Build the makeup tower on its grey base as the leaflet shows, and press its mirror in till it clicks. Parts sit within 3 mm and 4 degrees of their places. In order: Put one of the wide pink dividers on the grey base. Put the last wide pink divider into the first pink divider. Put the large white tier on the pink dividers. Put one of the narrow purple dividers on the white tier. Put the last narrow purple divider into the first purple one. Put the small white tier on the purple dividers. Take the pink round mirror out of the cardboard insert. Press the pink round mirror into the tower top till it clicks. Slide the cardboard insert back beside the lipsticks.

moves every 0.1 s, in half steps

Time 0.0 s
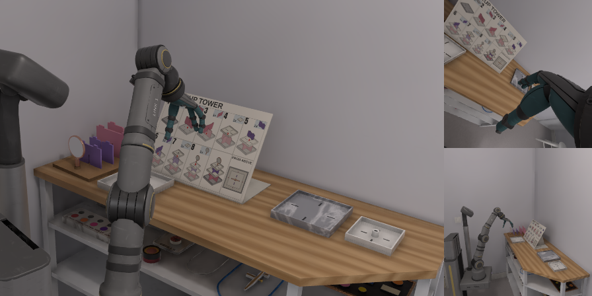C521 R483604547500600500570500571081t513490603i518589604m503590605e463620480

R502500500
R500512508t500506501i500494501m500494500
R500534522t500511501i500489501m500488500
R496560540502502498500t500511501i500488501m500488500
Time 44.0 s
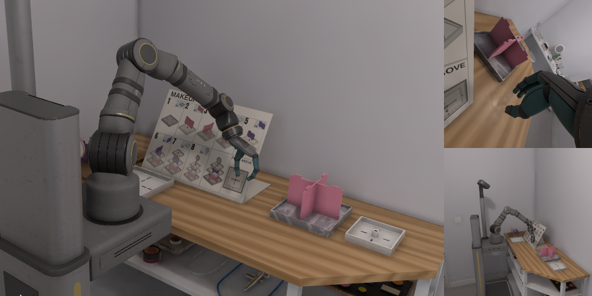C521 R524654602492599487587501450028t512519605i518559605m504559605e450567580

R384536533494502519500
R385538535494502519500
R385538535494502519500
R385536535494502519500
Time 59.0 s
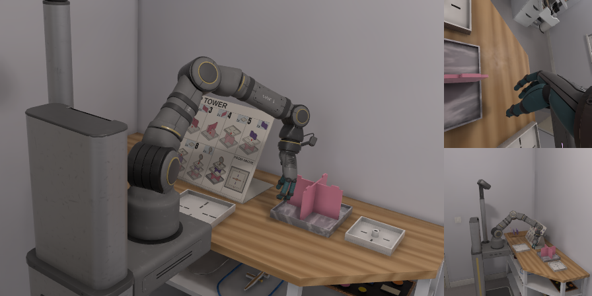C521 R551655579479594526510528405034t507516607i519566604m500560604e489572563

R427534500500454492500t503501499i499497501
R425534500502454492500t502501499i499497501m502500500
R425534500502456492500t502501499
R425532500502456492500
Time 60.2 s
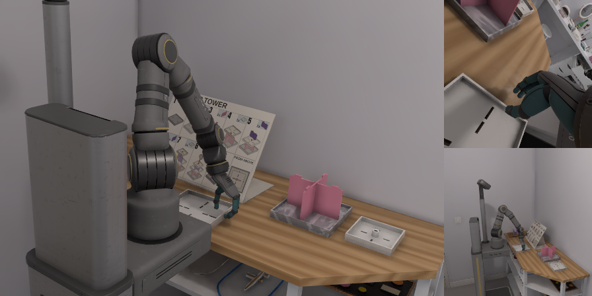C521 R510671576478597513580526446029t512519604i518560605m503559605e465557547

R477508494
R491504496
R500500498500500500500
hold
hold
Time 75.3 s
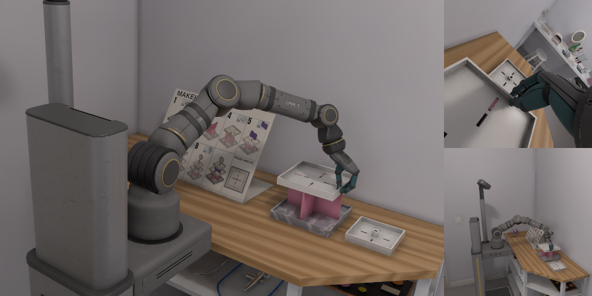C521 R595651583490599514582516444000t513533605i521544605m504545605e504584564

R500502500t499499500i498502500m500502500
Rt499499499i499502499m500503499
R500500500t500499500i499503500m500503500
R500488500t500492499i500510500m500508500
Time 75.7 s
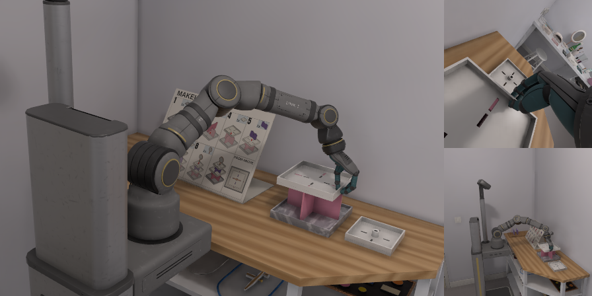C521 R595651583490599514582516444004t512530604i518547605m503548604e504584564

R500478500t500487500i500514501m500513501
R500470500t500488500i500512500
R500470500m500507500
R500480498m500503500
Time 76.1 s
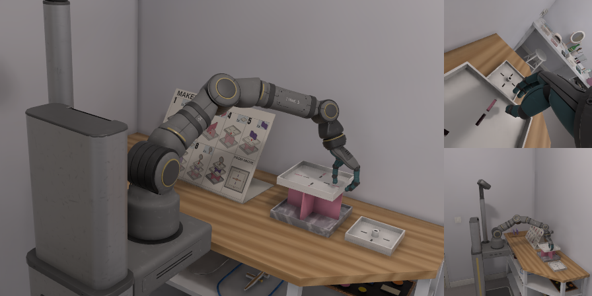C521 R595647583490599514582516444029t512518604i518560605m503560605e504583563

hold
hold
hold
R484482509500494498500e478488506
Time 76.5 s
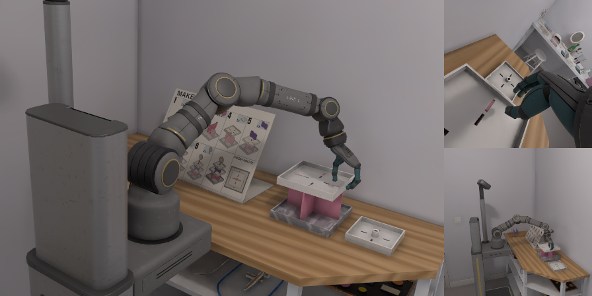C521 R595645583490599514582516444031t512517604i518561605m503561605e504583563

R465464522500488498500
R434456538501482496500
R409464550499478496500
R391476559499474494500
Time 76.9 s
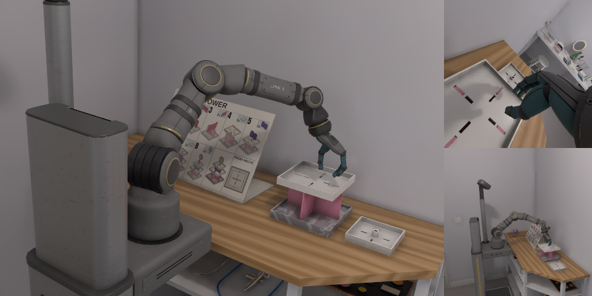C521 R583639590491599513588514454031t512517604i518561605m503561605e494576564

R384484561501474494500
R384488561501474496500
R384490561501474496500
R384490563501474496500
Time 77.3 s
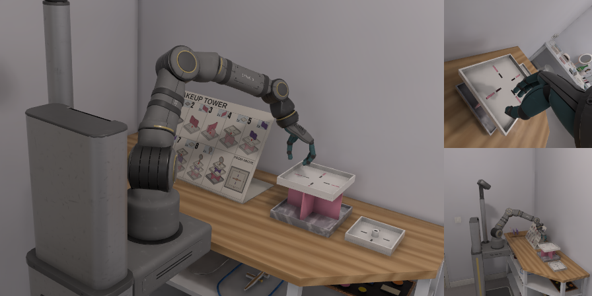C521 R562637601493599512595510470031t512517604i518561605m503561605e477567562

R382492561501474496500
R382492561501474496500
R383494559501474496500
R382494561503472496500
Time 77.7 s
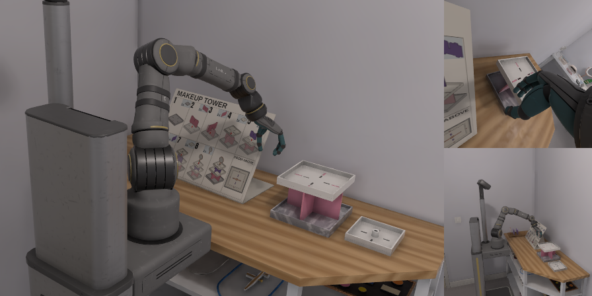C521 R541635612494599512599508485031t512517604i518561605m503561605e465562557

R383494559503472496500
R383494559503474496500e449492478
R383494559503474496500
R383496559503474496500
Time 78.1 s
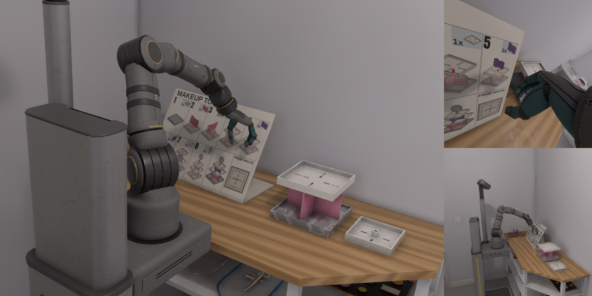C521 R519634623495599513600505502031t512517604i518561605m503561605e456561552

R383498557503474496500
R383500557505474497500
R383500557505472497500
R383502557505472497500
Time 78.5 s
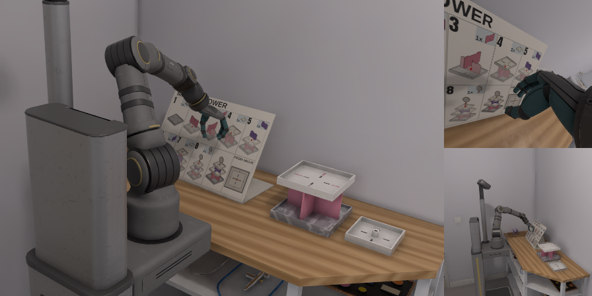C521 R498634633495599514598502519031t512517604i518561605m503561605e449561550

R382504555505472497500
R382506555505474497500
R382508555507474497500
R384512555507474497500
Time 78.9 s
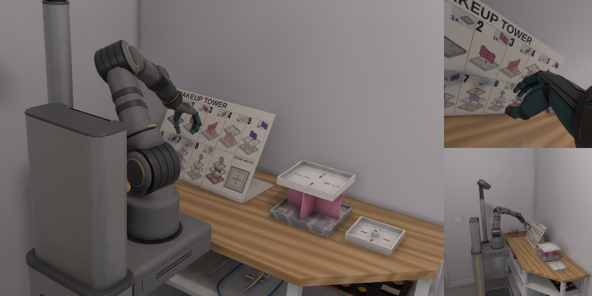C521 R476636644495598517594499535031t512517604i518561605m503561605e443564551

R384514555506474499500
R382518553506472499500
R382520553506472499500
R384522551507472497500
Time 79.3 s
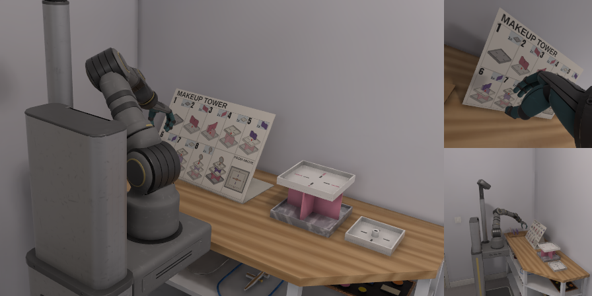C521 R454639654494598519586496550031t512517604i518561605m503561605e436570554

R386524552506474499500
R386530552508474500500
R386534552508474500500
R387538550508472500500
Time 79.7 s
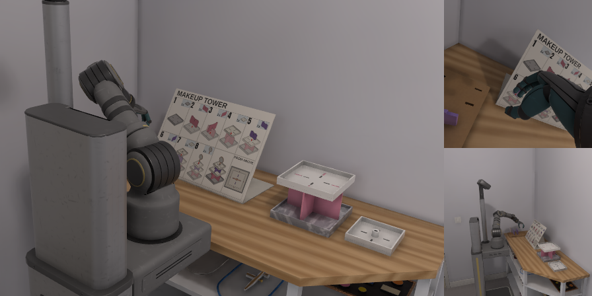C521 R433644663492597522577492563031t512517604i518561605m503561605e431579558

R387540548506472499500
R393542547506474501500
R402542542506476501500
R422538534506480501500
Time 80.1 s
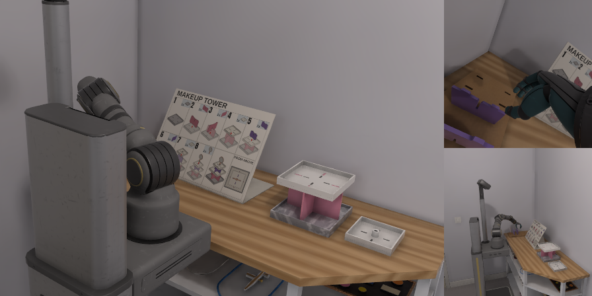C521 R414652671488596524566490574031t512517604i518561605m503561605e428591565

R445530524506486501500
R471516515504492501500
R489506506
hold
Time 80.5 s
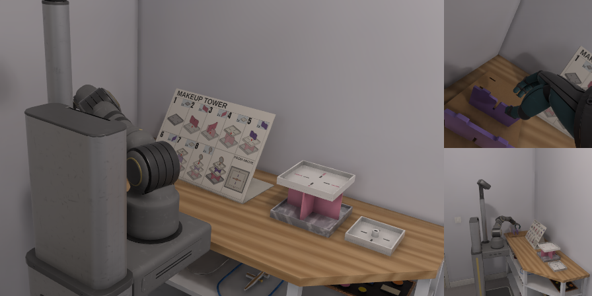C521 R408655674487596525562488577031t512517604i518561605m503561605e428599568

hold
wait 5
R504498501
hold
hold
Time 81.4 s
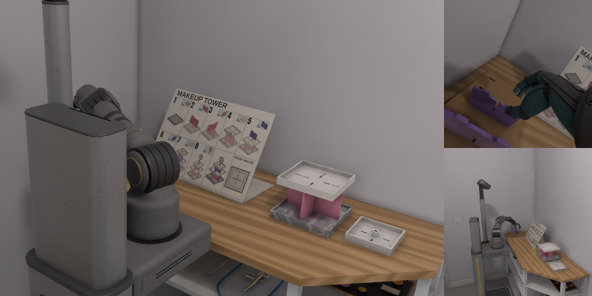C521 R408655674487596525562488577031t512517604i518561605m503561605e428599568

hold
R501516496t501503500i500499500m500497500
R499534494500498500500t501506500i500496500m500495500
R499548494m500495500
R501548496t500505500i500497500m500495500
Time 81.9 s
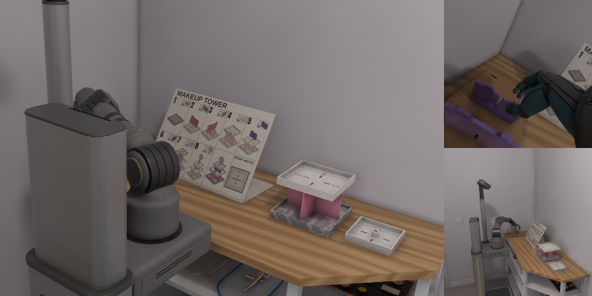C521 R408660673487596525562488578023t513522604i518558605m503557605e427600568

R502540498t500504500i500496500m500495500
R502530498t500503500m500495500
R502516500500500502500t500503500i500496500m500495500
Rt500504500i500496500m500495500
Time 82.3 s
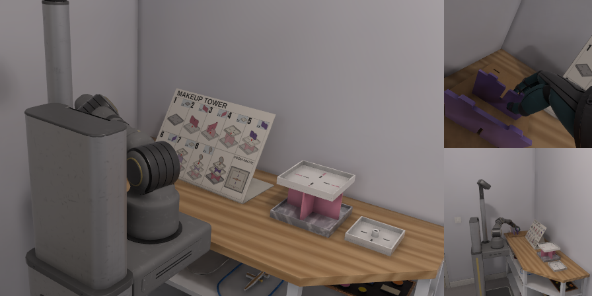C521 R408666673487596525562488578015t513525604i518554605m503551605e427603568

Rt500504500i500496500m500495500
Rt500504500i500496500m500495500
Rt500504500i500496500m500495500
Rt499504500i500496500m500495500
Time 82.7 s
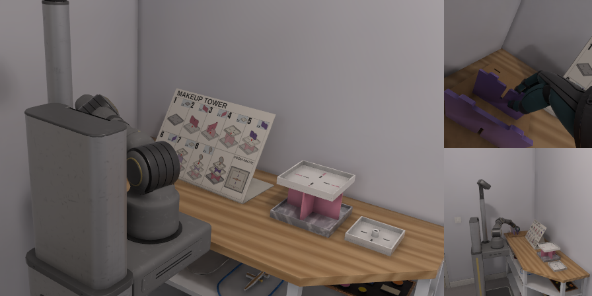C521 R408666673486596525562489578005t513530605i518550605m503546606e427603569

Rt499500500i500496500m500499499
R502500498i500496500m500500499
Ri500496500
R502498498i500495500
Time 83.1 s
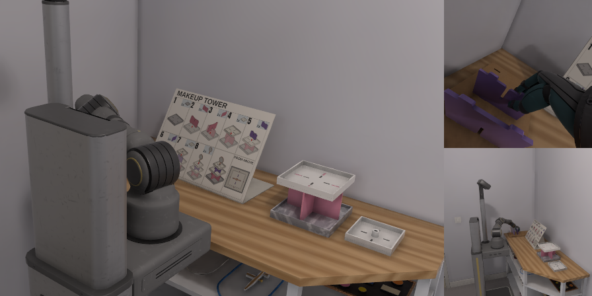C521 R408667673486596525562489578004t513529605i518545605m503546605e427603569

R502486500t502518494i499491496m501494498
R502472500t505533483i498482489m501489494
R502454500t507542471i497475482m501485491
R502442498t507540473
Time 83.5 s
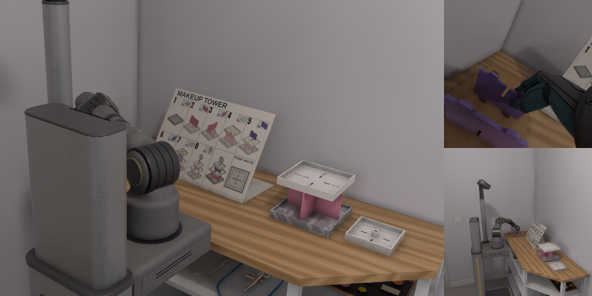C521 R408663673486596525562489578000t513533604i518544605m504544605e427601568

R502430498m501484491
R502424498
R502430500
R502446500
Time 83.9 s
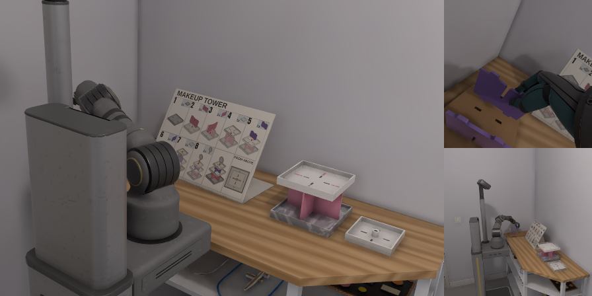C521 R408650673486596525562489578000t513533604i518544605m503544605e428595567

R502468500
hold
hold
hold
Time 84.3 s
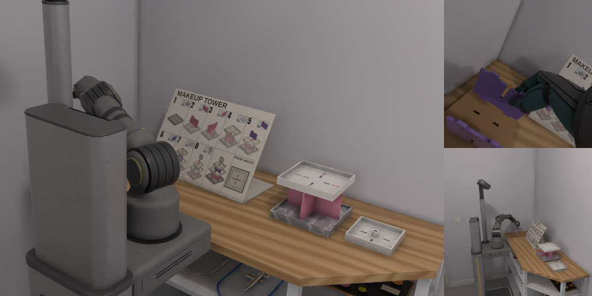C521 R408646673486596525562489578000t513533604i518544605m503544605e429594567

R527496497
R556490492
R590480489
R609474484500498500500
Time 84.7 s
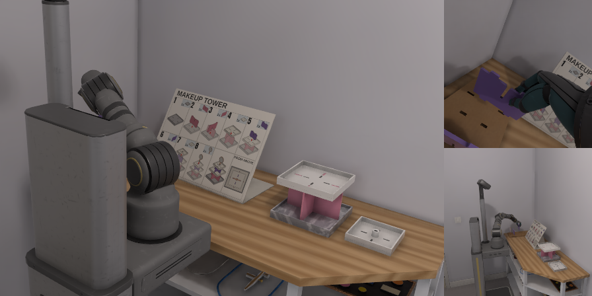C521 R418644672486596525562489578000t513533604i518544605m503544605e430588565

R621470482
R626468481
R624464479
R623462477
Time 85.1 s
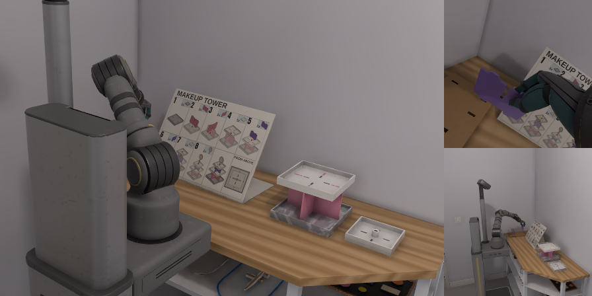C521 R440639669486596525561489579000t513533604i518544605m503544605e438575561

R623458475498498498500
R623456475
R621454472
R620454470
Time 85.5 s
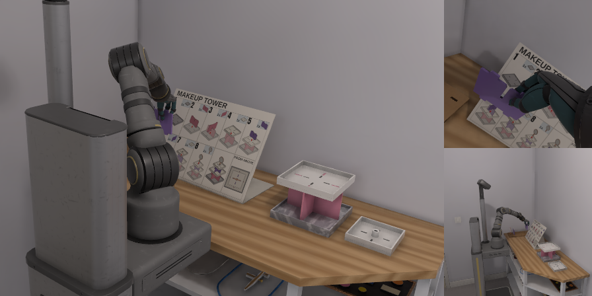C521 R462631664486596524560489579000t513533604i518544605m503544605e449566557

R617454465
R617454465500498500500
R617454461t506538474m502484490
R618452459
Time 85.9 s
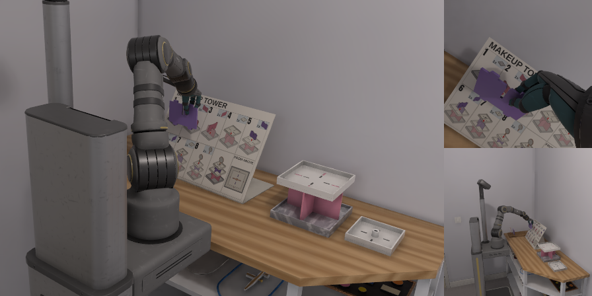C521 R483623657486596524559488580000t513533604i518544605m503544605e461559551

R615454455
R613454454
R613456452500498500500
R614458448
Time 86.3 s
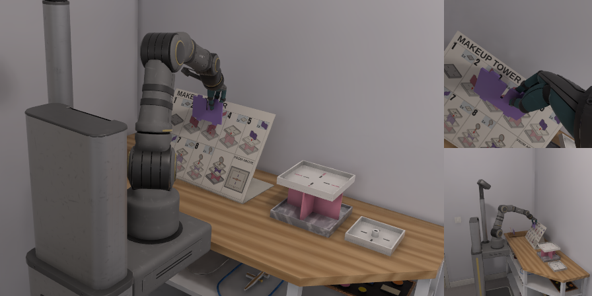C521 R503615649486596524559489580000t513533604i518544605m503544605e470555544

R614460446
R613464442
R611468440500498500500
R612472438
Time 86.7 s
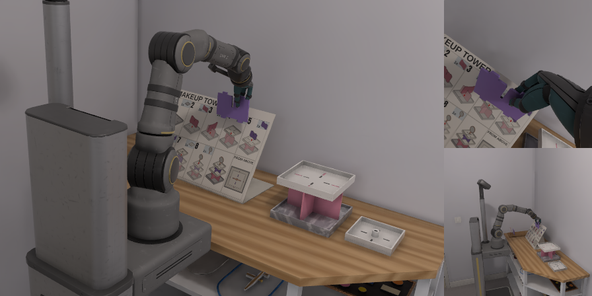C521 R523609639486596524558488581000t513533604i518544605m503544605e476554539

R610478436
R612482434500498500500
R611490432
R611496430
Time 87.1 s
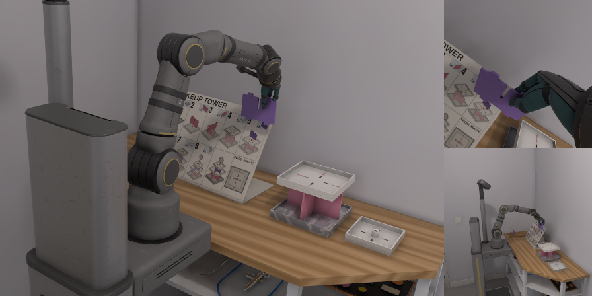C521 R543606627486596524557488581000t513533604i518544605m503544605e481554538

R609502429m502483489e535512511
R607510429500498500500
R605518429
R605526429
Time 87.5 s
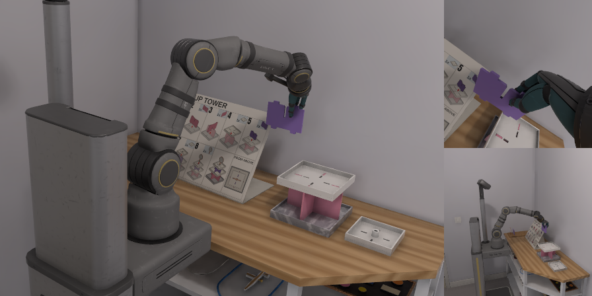C521 R562608614485596524556489582000t513533604i518544605m504544605e488557540

R603538430
R598548433500498498500
R590564436
R580574442
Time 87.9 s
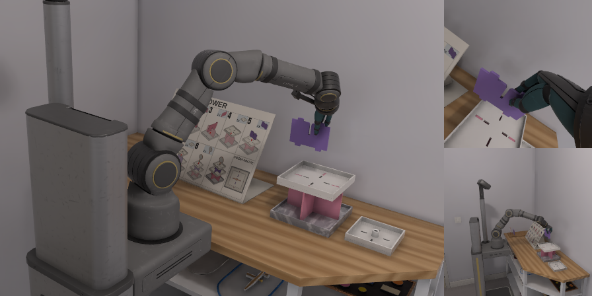C521 R579617602486596524555488582000t513533604i518544605m504544605e500563541

R561582457
R540580473
R519570487
R507554495
